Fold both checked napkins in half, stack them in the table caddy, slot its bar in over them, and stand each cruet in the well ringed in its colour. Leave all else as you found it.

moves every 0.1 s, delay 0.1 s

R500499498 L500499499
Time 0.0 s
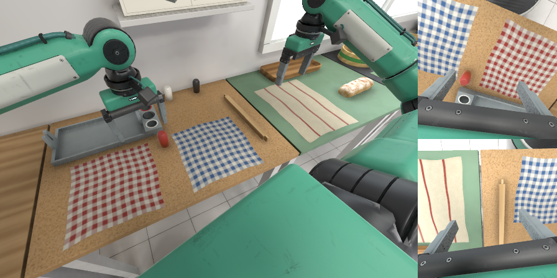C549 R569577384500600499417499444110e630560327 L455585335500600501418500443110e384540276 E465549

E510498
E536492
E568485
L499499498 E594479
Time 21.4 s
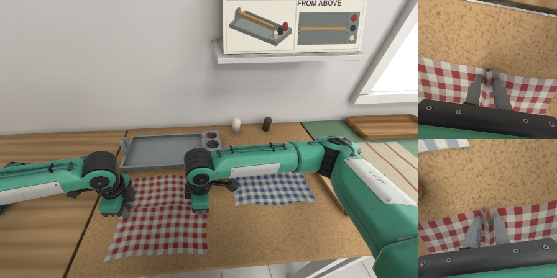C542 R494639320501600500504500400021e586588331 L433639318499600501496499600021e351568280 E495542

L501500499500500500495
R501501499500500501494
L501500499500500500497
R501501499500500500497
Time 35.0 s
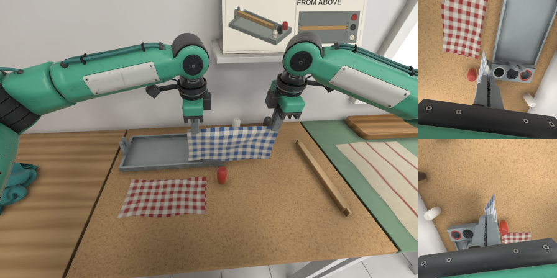C542 R546583355500599511506511401002e628551312 L487582353500599512494488599002e399541320 E496542

R444498497505499500500 L444499496504499501500
R445498497505500500500 L445498496505499501500e455503471
R445498497505500501500 L445498496505499501500e456504468
R446499497504499501500 L446499496504500501500e458506466
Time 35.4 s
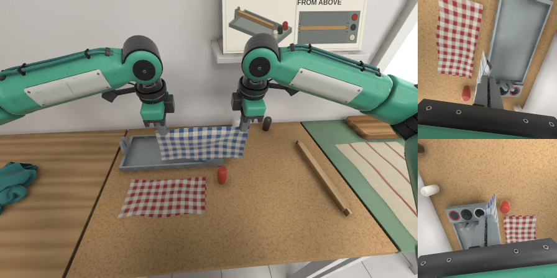C542 R523583354500598517506517402002e611550324 L463582352499598519493481598002e379543309 E495542

R448502497504499501500 L448502497504500500500e462508465
R451506497504499501500 L452506497504499500500
R458514497504500501500 L459514497
R466521497 L465521497502500501500
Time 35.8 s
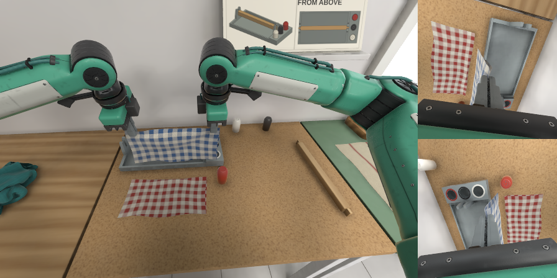C542 R501584354499597523507523403002e593548333 L441583351499597525493475597002e362546294 E495542

R473530498 L473529497
R479534498 L479534497
R485530498 L485529498
R490520498 L490520499
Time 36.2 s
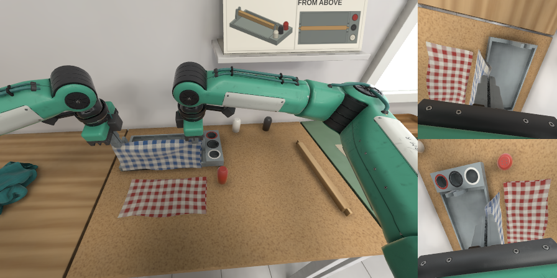C542 R488596353499597525507525403002e582554336 L429595350498596526493474596002e354553284 E495542

R496510498 L495510498
hold
R501499499
Re499495500
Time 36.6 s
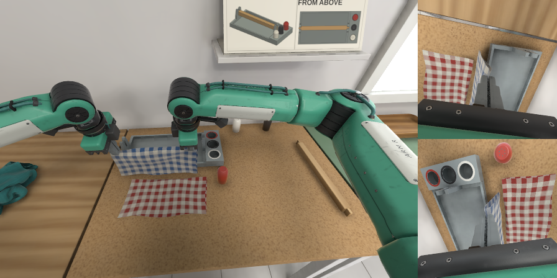C542 R485602353499597525507525403002e579557337 L425601349498596526493474596002e352556281 E496542

hold
hold
hold
hold
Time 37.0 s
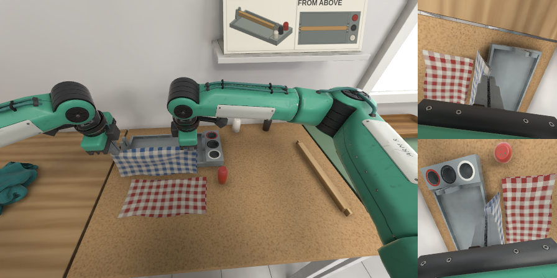C542 R485602353499597525507525403002e579556337 L425601349498596526493474596002e352556281 E495542

R503499499 L503499500
R504499499 L504499500
L503499499
hold
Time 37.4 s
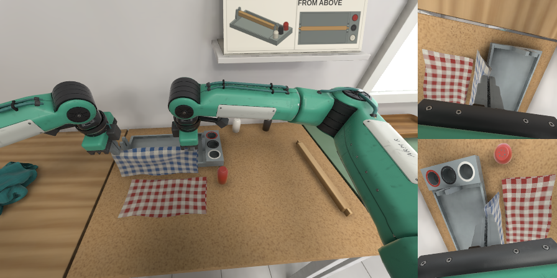C542 R486602353499597525507525403002e580556336 L426601350498596526493474596002e352556282 E496542

hold
hold
hold
hold
R500501507 L500500507
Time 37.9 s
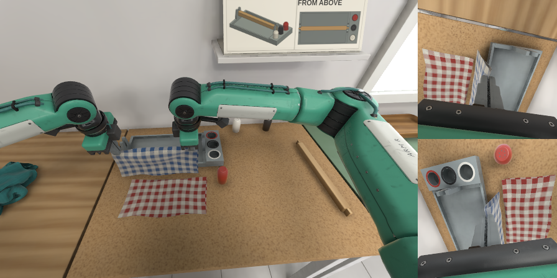C542 R486602353499597525507525403002e580556336 L426601350498596526493474596002e352556282 E495542

R499504517501500500500 L499503516e506499509
R499508528 L499508527e509500514
R498512535 L499511535
R498516537 L498515538
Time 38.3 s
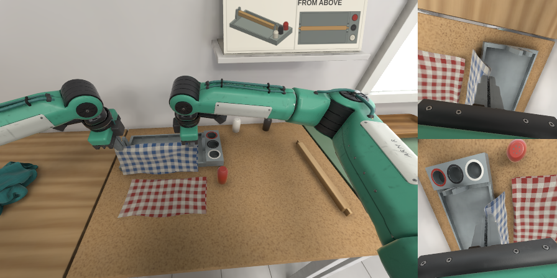C542 R485604362499597525507525404002e579557337 L425603358498597526493474596002e354556285 E496542

R498519536 L498518537
R498521534 L498521534
R498522532 L498522531
R498524528 L499523528
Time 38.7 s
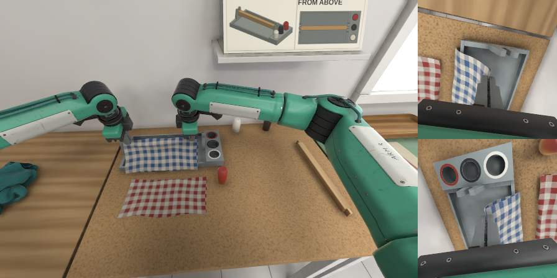C542 R484613377499597525507525403002e575561337 L424612374498597526493474596002e360559292 E495542

R499523526 L499523526
R499523524 L499523524e514507515
R499522523e487509500 L499522522e514507515
R499521521 L499520521
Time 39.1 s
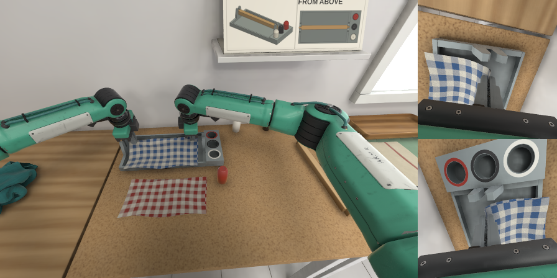C542 R483623388499597525507525404002e571566337 L423622385497597526493474596002e365563298 E495542

R500519519 L499520519
R499519516 L500519517
R500517515 L500516516
R500515513 L500513513
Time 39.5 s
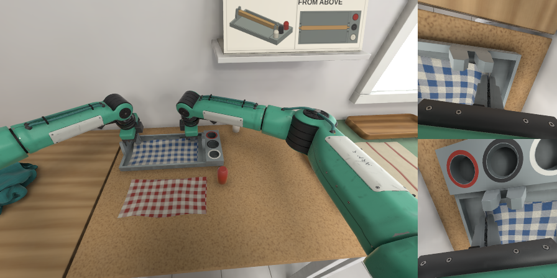C542 R482632396499597525507525404002e566570337 L423631393498597526493474596002e370567303 E495542

R500511510 L500511509
R500505505 L500506504
hold
hold
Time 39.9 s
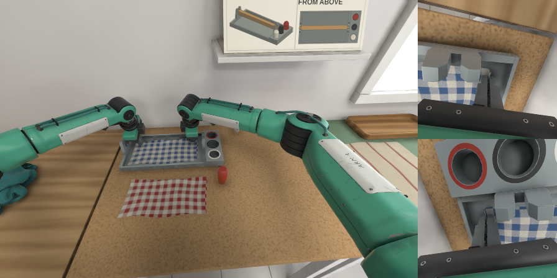C542 R482636400499597526507526404002e563573337 L422635397497596526493474596002e373570305 E495542

L501499499
R501500499500500500534 L501499499500500500534
hold
L501500499
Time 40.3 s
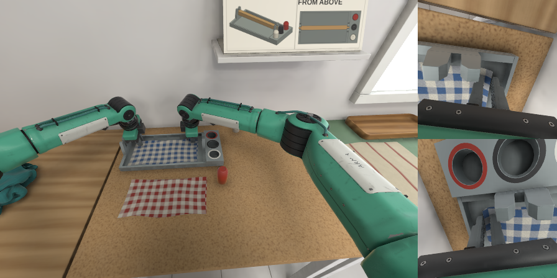C542 R482636400499597526507526404022e563573337 L422635397498596526493473596024e373570305 E495542

hold
R501501499 L501501499
R501495499 L501495499
R501486497 L501486498
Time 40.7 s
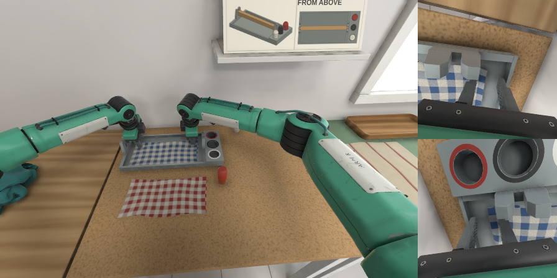C542 R482635400499597526507526404036e562573337 L422634397497597526493474596036e373570305 E495542

R503478490499500500500 L503477490499500500500
R505475479497500500500 L505475479497500500500
R509484463495501500500e518493500 L508484464495500500500e489491491
R511494449493501499500e523498499 L511494452493501500500e487494487
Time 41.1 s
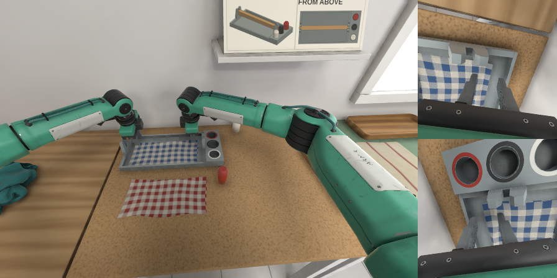C542 R483627394499597523507523403036e566570337 L423627391498597523493477597036e371567303 E495542

R514499442491501499500e525503497 L512499445492501499500e485498486
R514500441491501500500e524506497 L513500443491501499500e487500486
R513501441491501500500e522507496 L513500443491501500500e488500487
R513501442491501499500e519507496 L513500444491501500500e490501488
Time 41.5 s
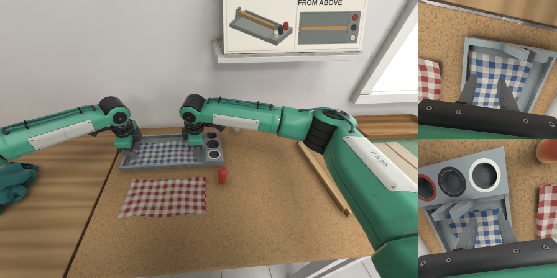C542 R488627371500599512506512401036e577570336 L428626368499599513494487599036e364565297 E496542

R512503445491501499500e516508496 L511503447491501499500e491502489
R511504452492501499500 L510505453492501499500
R507503471 L507503472
R502501489498500500500 L503501490498500500500
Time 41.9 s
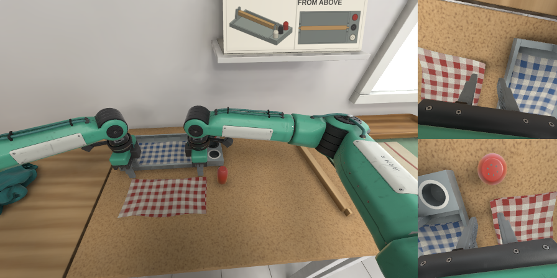C542 R493628350501600501505501400036e584573335 L433628348500600502496498600036e359565292 E496542

hold
hold
R501499499
hold
R501505499 L501504499
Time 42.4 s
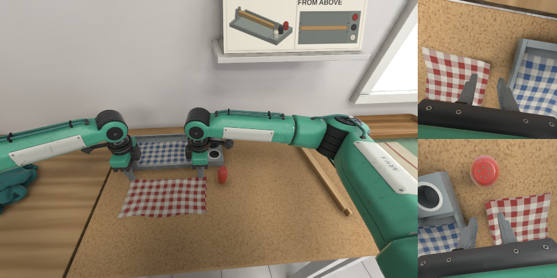C542 R493628349501600500505500400036e585573334 L433628347500600501496499600036e359565291 E495542

R500515499 L501514499
R499523498 L501522499
R499523499 L501523499
R500518499 L501518499
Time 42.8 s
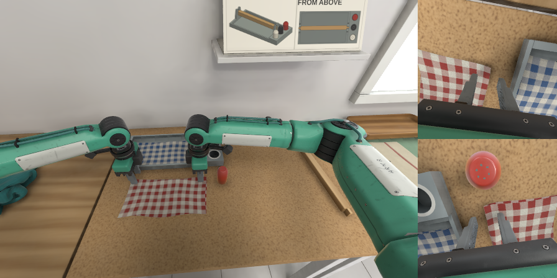C542 R492635348501600500505500400036e584576334 L433635347500600501496499600036e359568292 E495542

R501510499 L501511498
R501505497 L501504497
R501502494 L501501495
R501502493 L501501493
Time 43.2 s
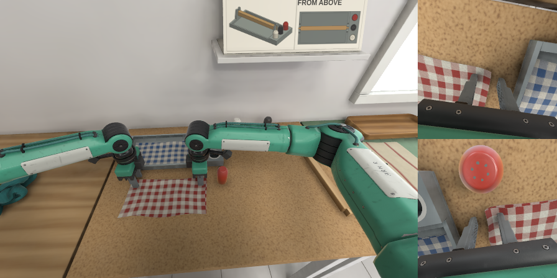C542 R492639348501600500505500400035e584579333 L433639347500600501496499600036e360570292 E495542

R501501493 L501501493
R501500494 L501500494
R501498496 L500498496
L500497498
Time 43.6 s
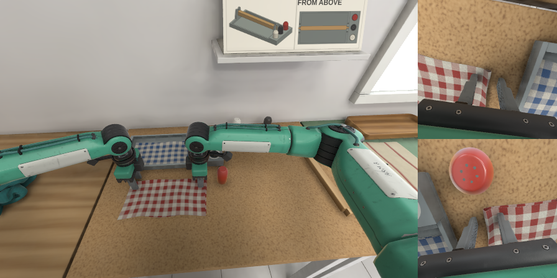C542 R492639346501600500505500400036e584579333 L433638345500600501496499600036e359570291 E495542

R501498499
hold
hold
R501499499499500500492 L501499499500501500492
hold
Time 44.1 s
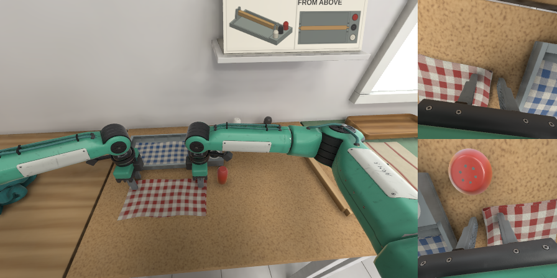C542 R492639346501600500505500400036e585579333 L433638345500600501496499600036e359570290 E495542

R500499499500500500492 L501499500500500500492
L501499500500500500492
R501499499500500500492 L501499499500500500492
L501499499500500501492
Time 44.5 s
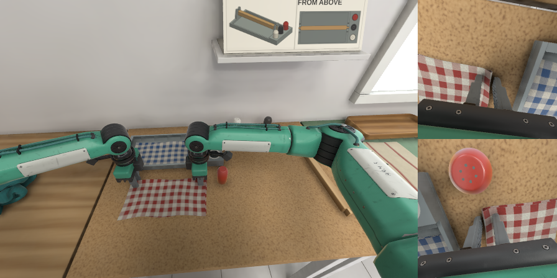C542 R492639346501600500505500400020e585579333 L433638345500600501496499600020e359570290 E495542

R501499500500500501495 L501499499500500501493
L501499499500500500495
R501499499500500500497
L500499499500500500497
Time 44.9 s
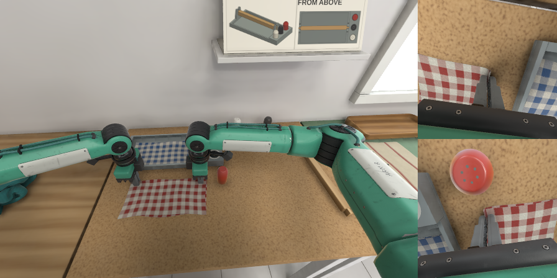C542 R492639346500600499505499400004e585579333 L433638345499600501496499600004e359570291 E495542

hold
hold
hold
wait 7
R501492499 L501491499
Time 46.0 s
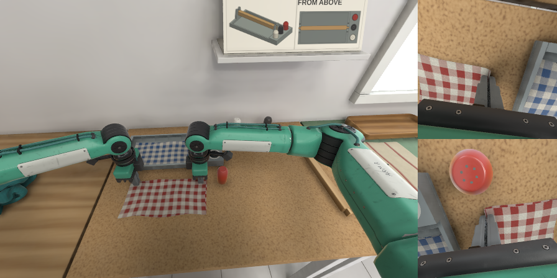C542 R493638346501600499504499400002e585579333 L433638345499600500496500600002e359570291 E495542

R501483499 L501483499
R501472499 L501472499e499487501
R501465499 L501464499e500483502
R500460500 L501459500e500483502
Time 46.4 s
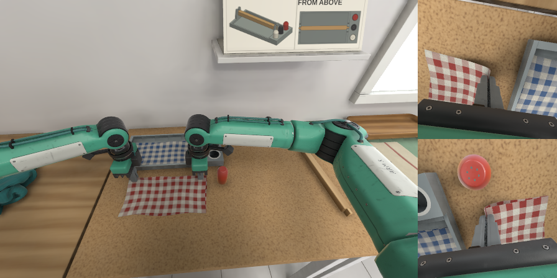C542 R493630346501600499505499400002e585576334 L433630345499600501496499600002e358567290 E495542

R501459499 L501459499e499483501
R501459499e499477503 L500459499
R500460500 L500459500
R495461505 L496461503
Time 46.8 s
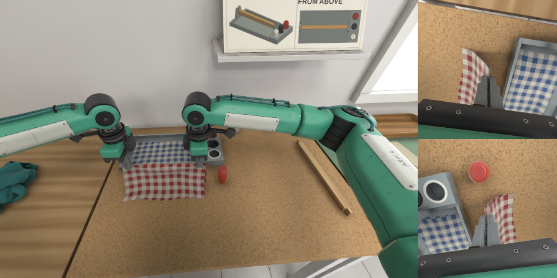C542 R493613346501600499504499400002e585568335 L433612345500600501496499600002e358559290 E495542

R490467509 L491468506500499500500
R484478514500498500500 L484478510500498500500
R483490517501497500500 L482490511500497500500
R488497511 L488496508500497500500
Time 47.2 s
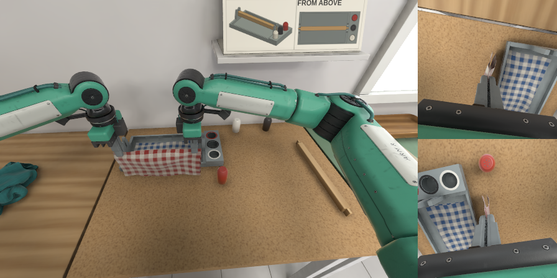C542 R487602351501600499506499400002e580560337 L428601348500600500494500600002e357554290 E495542

hold
hold
hold
hold
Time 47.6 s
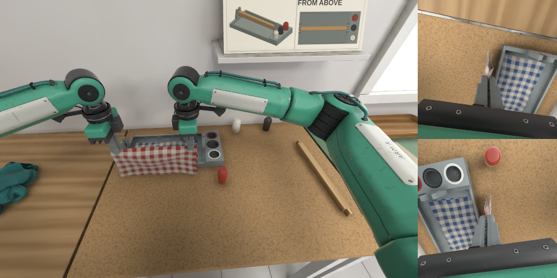C542 R485602353501600500507500400002e576559337 L426601350500600500492500600002e357554289 E495542

hold
hold
R501499499500499500500 L501499499
R501499500
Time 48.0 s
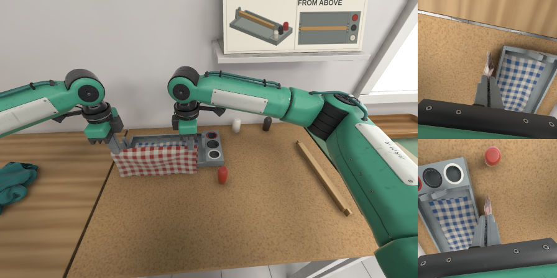C542 R485602353501600500507500400002e576559337 L426601350500600500492500600002e357554289 E496542

R501500506 L501500505
R500502514 L500502514
R499507525 L499507525
R498511534 L498511534
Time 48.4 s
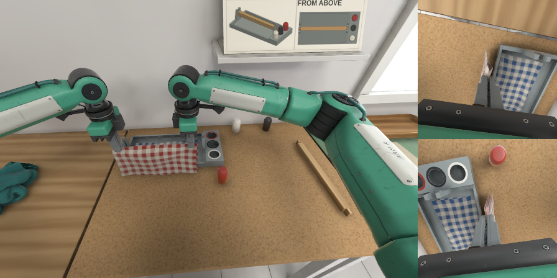C542 R485602357501600500508500400002e575560337 L426602354500600500492500600002e358555290 E495542

R498516537 L498515537
R498519536e486507501 L498519536
R498521533e485507501 L498521534
R499521531e484507501 L498522531
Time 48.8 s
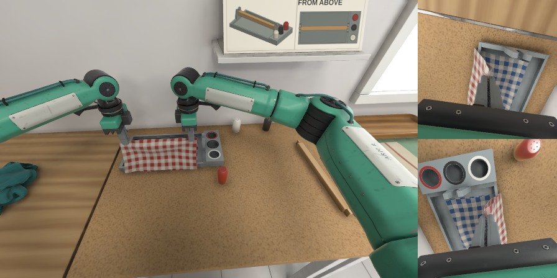C542 R484610373501600499508499400002e571562337 L424609369500600500492500600002e364558297 E495542

R499523529 L499522528
R499523526 L499523527
R499523524 L499523525
R499522523 L499522523e518509515
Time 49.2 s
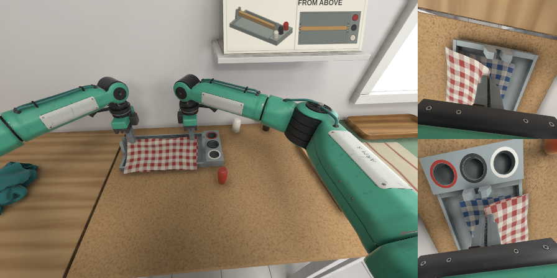C542 R483620385501600499508499400002e564566337 L423619382500600500492500600002e371562304 E495542

R499522521 L500521520e517509513
R499520519 L500520519e517510512
R499518517 L499518517e517510512
R500517515 L500517516e516508510
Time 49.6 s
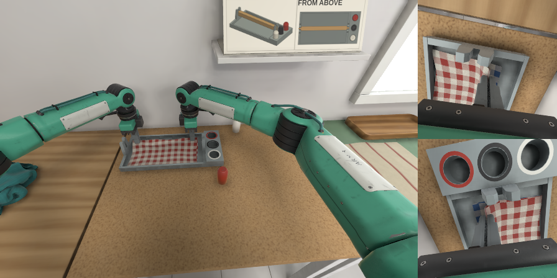C542 R482630394501600499508499400002e557570337 L423629391499600500493500600002e377566309 E495542

R500515513 L500514513
R501512510 L500512510
R500506505 L501507506
R501502501
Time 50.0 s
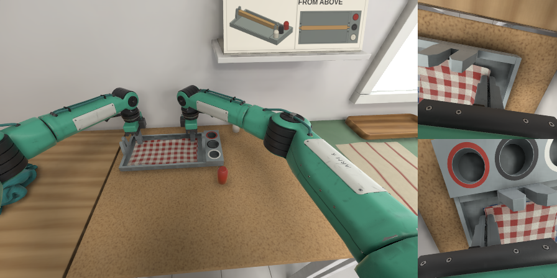C542 R482636399501600500508499400002e551573336 L422635396499600500493500600002e383568312 E495542

hold
L500498498
R501499499500501500540 L500498499500501500528
hold
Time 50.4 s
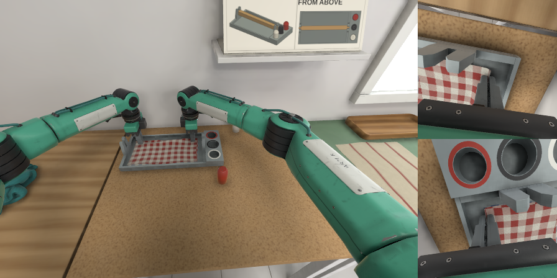C542 R482636400501600500508500400002e550573336 L422635396499600500493500600002e383569312 E495542

L501499499
hold
R501498498
R501489498 L501491499
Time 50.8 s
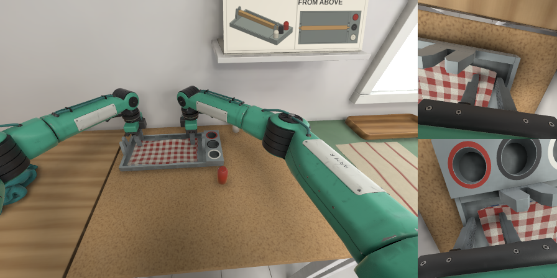C542 R482636400501600500507500400042e550573336 L422635396499600500493500600030e383569312 E495542

R501477499 L501481499
R502463498 L501466498
R505454496500501500500e505475503 L500456496
R515460489500505500500e521481503 L498457487
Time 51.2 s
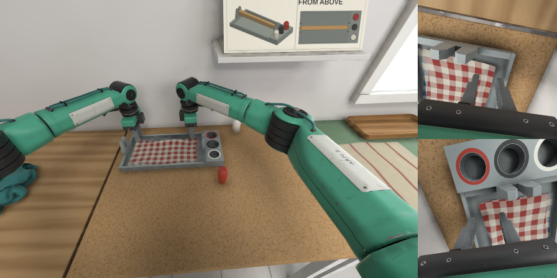C542 R482625399501600500507500400042e552569336 L422626396499600500493500600030e382566312 E495542

R526474481500510501500e539493502 L495466477
R538490473499514500500e551501500 L491477465
R544498469499517500500 L489483456
R547503465499518500500 L487488450e466495469
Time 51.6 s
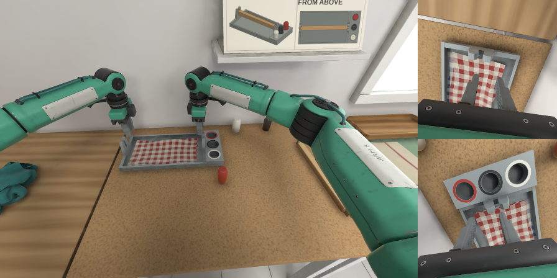C542 R494616391501600500491500400042e567564337 L419613385499600501493499600030e374559306 E495542

R548504465500518500500 L487489450e469495468
R548504466500519500500 L487489450e471497467
R548504467499519500500 L487490450e473498466
R549504469499518500500 L487490450e476497466
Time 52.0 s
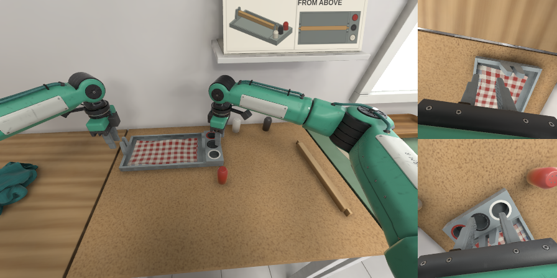C542 R513618377501600501465501406042e592566333 L413609365499600501493499600030e359558292 E495542

R550504471499518500500 L486490449
R551504474499519500500 L487489450
R552504477499519500500 L487489451
R553504480499518500500 L488494455
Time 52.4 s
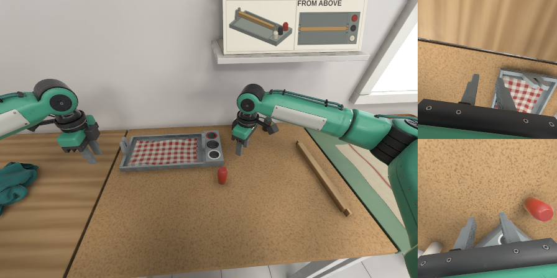C542 R534620366501600500441500419042e614568323 L407605344500600501493499600030e348557276 E495542

R553503483499518500500 L490499462
R554504486499518500500 L494501477
R554504489500518500500e535495466 L498500491
R555504492500518500500
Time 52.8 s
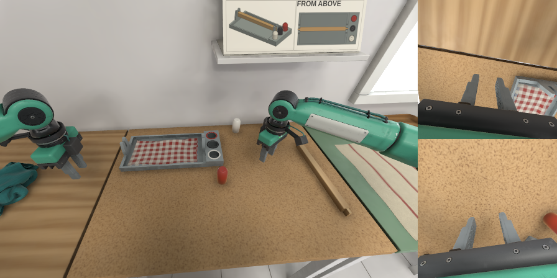C542 R557621360500600499422500438042e632569309 L404604332500600501493499600030e342557263 E496542

R556503494500518500500
R557502495500518499500
R557503496500518499500
R557503497500518500500
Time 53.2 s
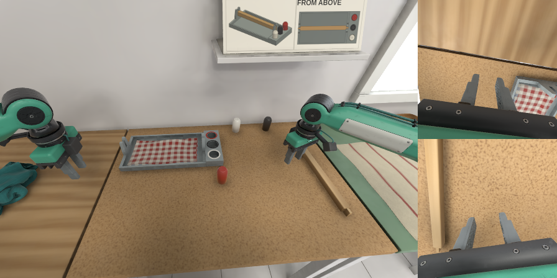C542 R580622357500600499408500460042e645567293 L404604332500600500493500600030e342557262 E495542

R557503497500518500500
R551506497500516500500
R543509498500514500500
R527507498500509499500
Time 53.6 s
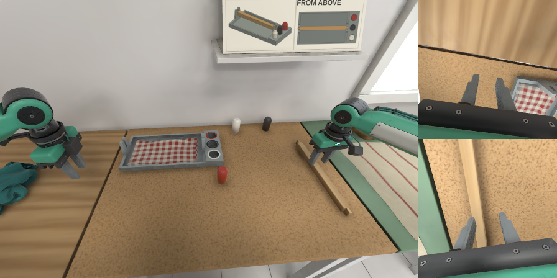C542 R602625356500600499401499484042e653566279 L404604332500600500493500600030e342557263 E495542

hold
R501499499
hold
hold
